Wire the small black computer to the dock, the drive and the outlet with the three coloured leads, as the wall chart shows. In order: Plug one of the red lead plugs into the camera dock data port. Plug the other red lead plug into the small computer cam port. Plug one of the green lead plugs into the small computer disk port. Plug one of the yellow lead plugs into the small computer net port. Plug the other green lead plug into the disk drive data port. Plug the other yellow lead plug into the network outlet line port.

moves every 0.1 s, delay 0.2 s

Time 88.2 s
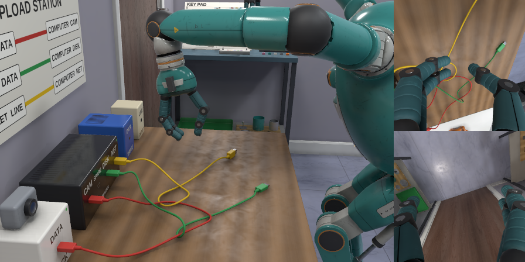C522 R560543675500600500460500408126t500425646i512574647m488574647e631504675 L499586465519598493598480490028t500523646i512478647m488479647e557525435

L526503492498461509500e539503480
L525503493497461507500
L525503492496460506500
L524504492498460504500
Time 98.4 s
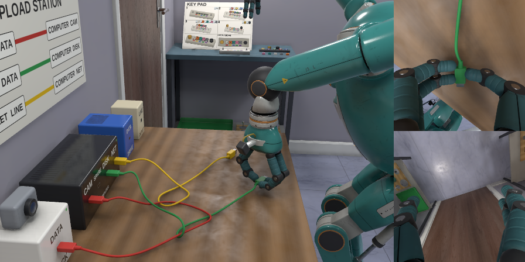C522 R560543675500600500460500408126t500425646i512574647m488574647e631504675 L537611453502600502431500572012t500516629i512488631m488488631e598523422

hold
L495491503500505500500
L489483507500513500500
L486482509500523500500e488504500
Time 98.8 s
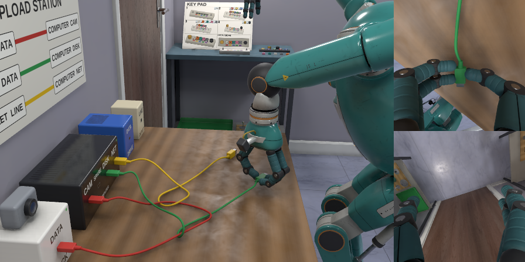C522 R560543675500600500460500408126t500425646i512574647m488574647e631504675 L536609453503600502433500574012t500516629i512488631m488488631e598523422

L486484509500532500500e487504500
L487486509500538499500e485504500
L487489510500540499500i500509495m500509496e484503501
L487491510500540500500t500488494i500511494m500510495e484502502
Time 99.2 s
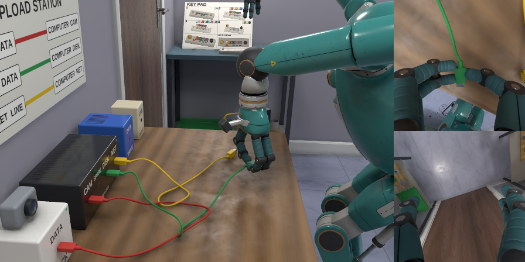C522 R560543675500600500460500408126t500425646i512574647m488574647e631504675 L531602457503600501473500596012t500516629i512488631m488488631e592525422

L487491509500540500500t500487493i500512493m500511494e485502502
L487492509500540500500t500486492e485501502
L487493509500540500500e485501503
L487494509500540500500e486501503
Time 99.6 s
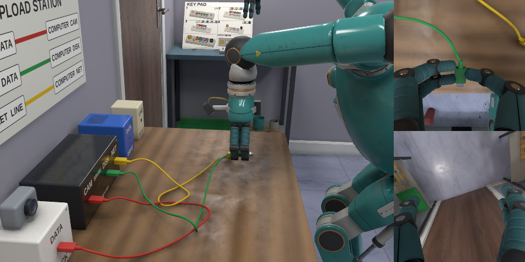C522 R560543675500600500460500408126t500425646i512574647m488574647e631504675 L525598461503600499533500594011t500516629i512488631m488488631e585525423

L487494510500541500500e485501504
L487495510500541500500e485500504
L487496509500540500500e485500505
L486496510500540500500e485500505
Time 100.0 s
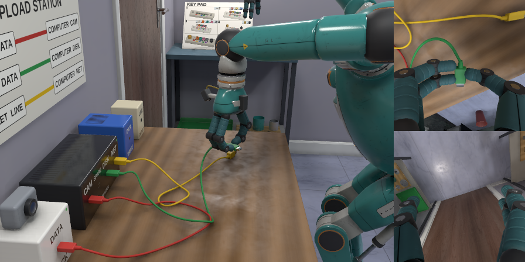C522 R560543675500600500460500408126t500425646i512574647m488574647e631504675 L519595466501600497582501558011t500516629i512488631m488488631e579526424

L486496510500540500500e486500505
L485496511500540500500e486500505
L485497511500540500500
L484497511500540500500
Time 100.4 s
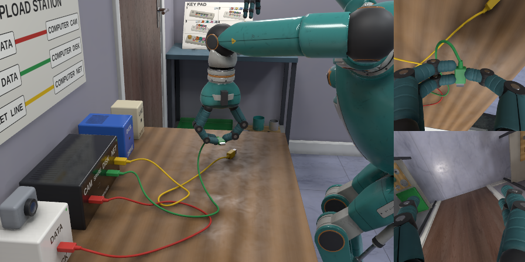C522 R560543675500600500460500408126t500425646i512574647m488574647e631504675 L513594470499600497600501500011t500516629i512488631m488488631e572526427

L484498512500539500500
L482498513500539500500
L482498513500539500500
L481499514501539500500
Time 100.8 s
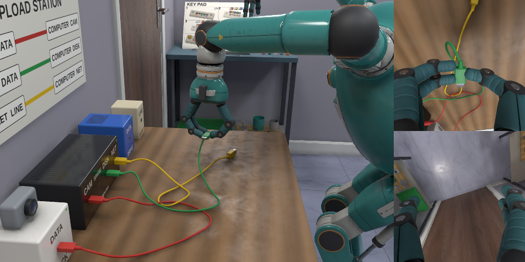C522 R560543675500600500460500408126t500425646i512574647m488574647e631504675 L505593476497600498583501444011t500516629i512488631m488488631e565525430

L480499514501539500500
L480500514500539500500
L479501514500538500500
L477501515501538500500
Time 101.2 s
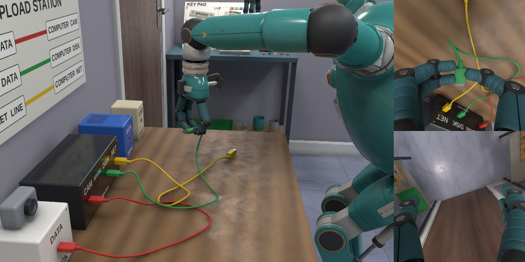C522 R560543675500600500460500408126t500425646i512574647m488574647e631504675 L497592482497600501537502407011t500516629i512488631m488488631e557525435

L475503516501536500500
L469508519500526501500e473500524
L463513522500516501500
L464517520501508500500
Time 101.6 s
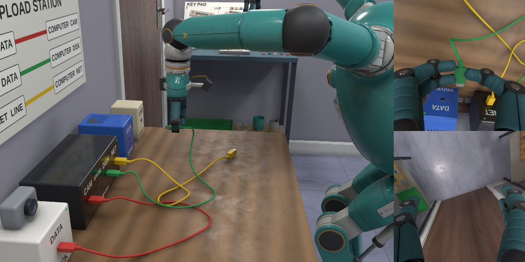C522 R560543675500600500460500408126t500425646i512574647m488574647e631504675 L485594489497600503487503401011t500516629i512488631m488488631e546526443

L471522514
L479520508500500501500
L487516504i500513492
L494510501
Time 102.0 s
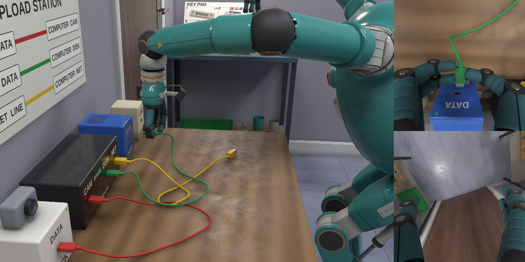C522 R559543675500600500460500408126t500425646i512574647m488574647e631504675 L472602496498600504480504402011t500516629i512488631m488488631e536530455

hold
hold
hold
L499499500
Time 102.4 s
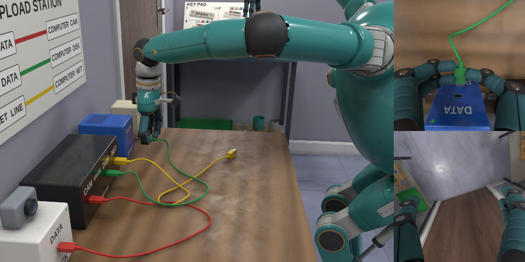C522 R560543675500600500460500408126t500425646i512574647m488574647e631504675 L471605497497600504480504402011t500516629i512488631m488488631e535531456

L497498501
L496498502
L495498502
L495497501
L495497501
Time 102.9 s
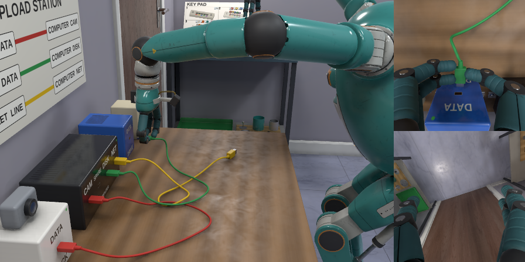C522 R560543675500600500460500408126t500425646i512574647m488574647e631504675 L469604497497600504480504402011t500516629i512488631m488488631e534531457

L496498502500501499500
L496498501
L496499501
L496501501
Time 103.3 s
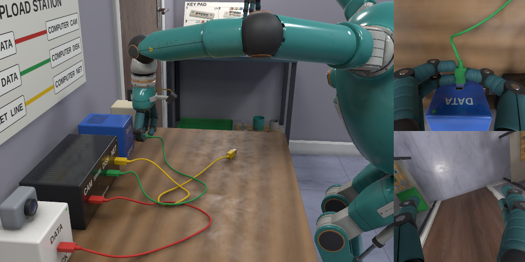C522 R560543675500600500460500408126t500425646i512574647m488574647e631504675 L467603498498600504480504402011t500516629i512488631m488488631e532531459

L497502501
L497502500
L497502500
L497503501
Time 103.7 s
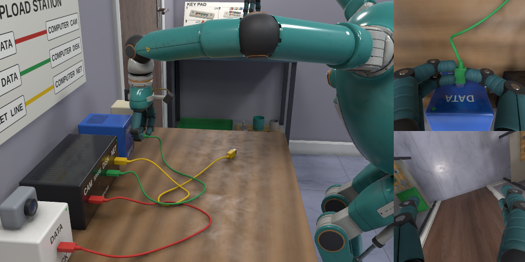C522 R560543675500600500460500408126t500425646i512574647m488574647e631504675 L466603498498600504480504402011t500516629i512488631m488488631e532532461

L497503501
L497502501
L498502500
L497502500
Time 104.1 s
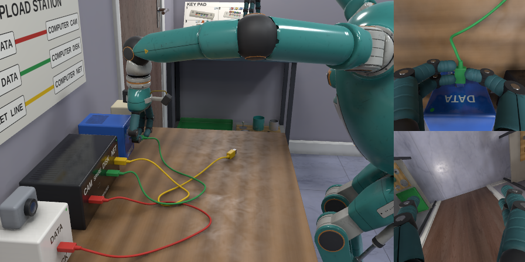C522 R560543675500600500460500408126t500425646i512574647m488574647e631504675 L464605498498600504480504402011t500516629i512488631m488488631e531533462

L500499500
hold
L501499500
hold
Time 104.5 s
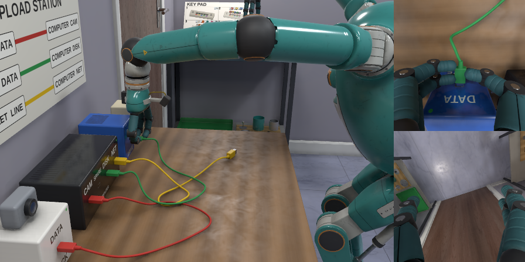C522 R559543675500600500460500408126t500425646i512574647m488574647e631504675 L464605498498600504480504402011t500516629i512488630m488488631e531533462

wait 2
L499499500
L498499500
L497499501
L496499501
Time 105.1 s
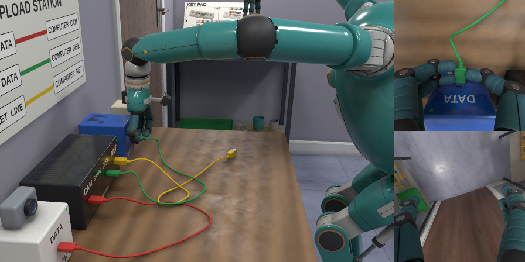C522 R560543675500600500460500408126t500425646i512574647m488574647e631504675 L464605498498600504480504402011t500516629i512488630m488488631e531533462

L495499500
L495500500
L494500500
L493500500
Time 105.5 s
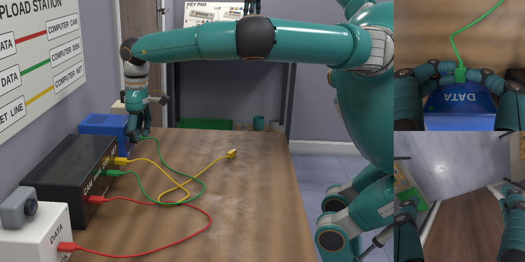C522 R560543675500600500460500408126t500425646i512574647m488574647e631504675 L463605499499600504480504402011t500516629i512488630m488488631e530533463

L492500501
L492500501
L492500500i500512494m500512493
L499501500500500500500
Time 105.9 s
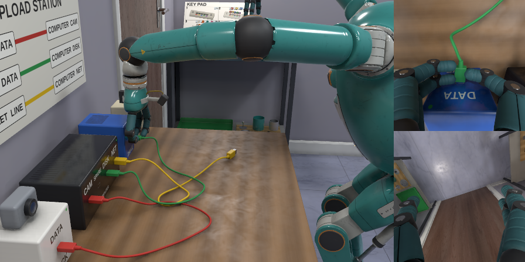C522 R560543675500600500460500408126t500425646i512574647m488574647e631504675 L463605499499600504480504402011t500516629i512488630m488488631e529534464

hold
L499501500
hold
hold
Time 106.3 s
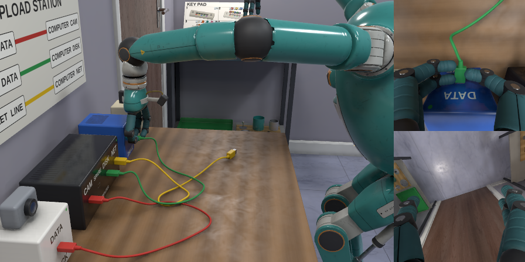C522 R560543675500600500460500408126t500425646i512574647m488574647e631504675 L462605499499600504479504402011t500516629i512488631m488488631e529534464

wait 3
L500500500
L500502500501500504500
L500504500502499511500
L500503500502499511500
L498502500501500505500
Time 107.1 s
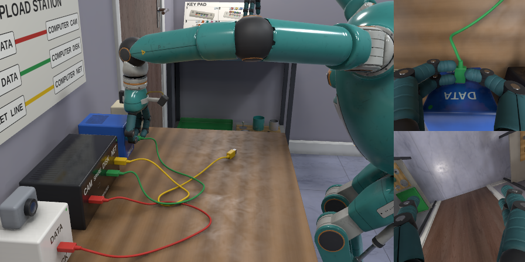C522 R560543675500600500460500408126t500425646i512574647m488574647e631504675 L462605499494600505480504402011t500516629i512488631m488488631e532533460

L496501500
L495500501
L494500501
L493500501
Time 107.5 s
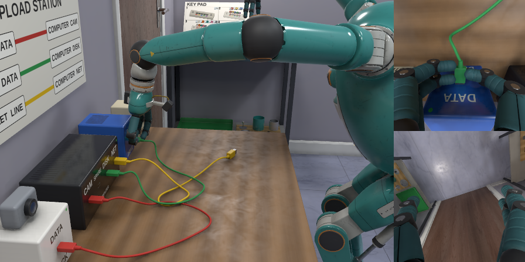C522 R560543675500600500460500408126t500425646i512574647m488574647e631504675 L462606499487599506480503402011t500516629i512488631m488488631e533533458

L492500501
L491500501
L499501500500500500500
hold
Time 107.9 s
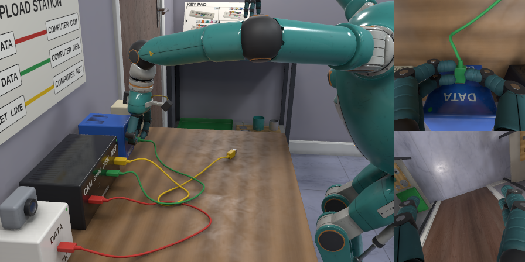C522 R560543675500600500460500408126t500425646i512574647m488574647e631504675 L462606499487599506480504402011t500516629i512488630m488488631e532533459

hold
hold
L498501500
hold
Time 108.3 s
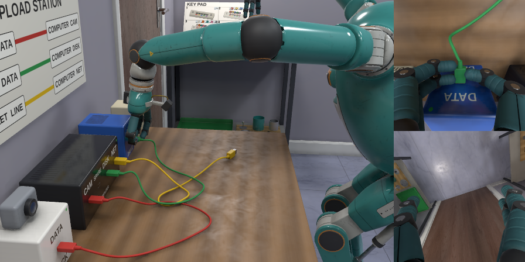C522 R560543675500600500460500408126t500425646i512574647m488574647e631504675 L462606499487599506480503402011t500516629i512488630m488488631e533533458

hold
L496501500
L494500500
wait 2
L498501500
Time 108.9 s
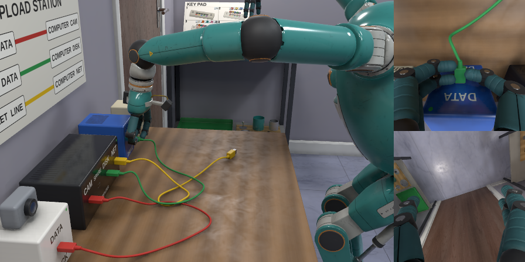C522 R560543675500600500460500408126t500425646i512574647m488574647e631504675 L462606499487599506480503402011t500516629i512488630m488488631e532533459

L502501499
L503501499
L502501499500500500500t500488493i500510495m500511494
hold
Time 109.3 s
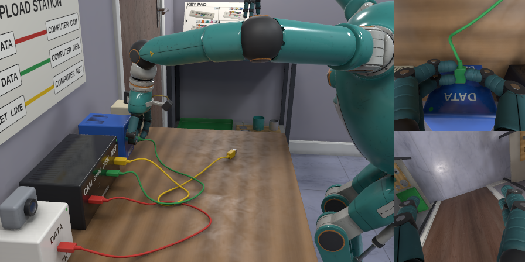C522 R559543675500600500460500408126t500425646i512574647m488574647e631504675 L462606499487599506480504402011t500516629i512488630m488488631e533533458

Lt500487492i500511494m500512493
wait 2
L500501500t500489494i500508496m500510495
Lt500496498i500503499m500504499
Lt500501500i500499500m500499500
Lt500502500i500498500m500498500
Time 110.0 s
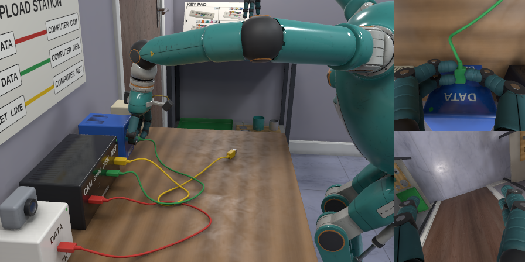C522 R560543675500600500460500408126t500425646i512574647m488574647e631504675 L462606499486599506480503402011t500516629i512488630m488488631e533533458

Lt500503500i500497500m500497500
Lt500504500i500496499m500496499
Lt500507500i500492500m500492500
Lt500503500
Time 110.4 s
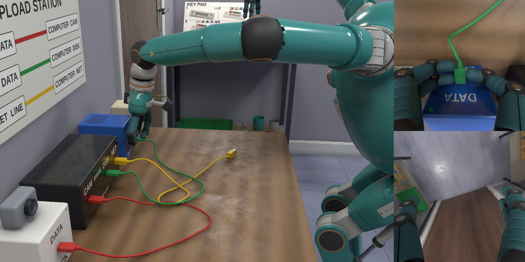C522 R560543675500600500460500408126t500425646i512574647m488574647e631504675 L462606499487599506480503402016t500519629i512486631m488485631e533533458

Li500496500m500496500
hold
L500498500
L503490499
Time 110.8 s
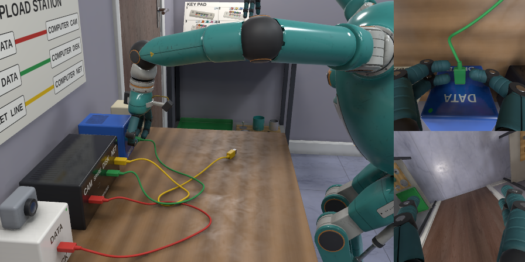C522 R560543675500600500460500408126t500425646i512574647m488574647e631504675 L462606499487599506480503402027t500523629i512479630m488479631e533533458

L506479498
L510466498500500499500
L515458497499502498500t500501500i500499500m500499500
L522464495498514497500
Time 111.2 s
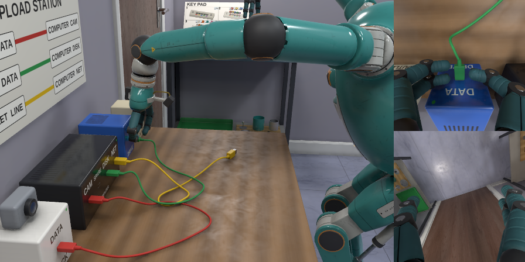C522 R560543675500600500460500408126t500425646i512574647m488574647e631504675 L464600498487599506480503402026t500522629i512479630m488479631e535530455

L527478492498528497500
L530490489498534497500
L533496487497534497500
L536501485497533497500
